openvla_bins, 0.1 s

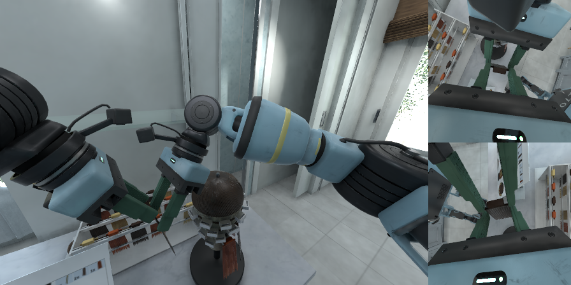R -105 138 276, -42 91 -5, -64 -26 72, 46. L -123 112 251, 42 67 61, 64 26 -72, 39. Base. Camera 597, 0 -94 -34

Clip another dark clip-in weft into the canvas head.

130 129 130 128 128 128 78 126 126 126 128 128 128 90 128 128 128
